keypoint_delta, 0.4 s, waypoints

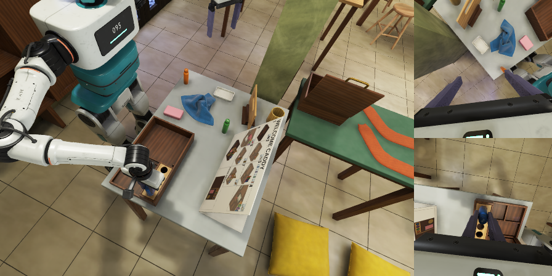R -136 816 258, 0 100 0, -91 -1 41, 27. L 129 596 938, 0 100 0, -81 0 -58, 128. Base. Camera 935, 9 86 51, 99 -10 0

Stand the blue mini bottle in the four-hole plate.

R500510500495500502504500498 L500500500
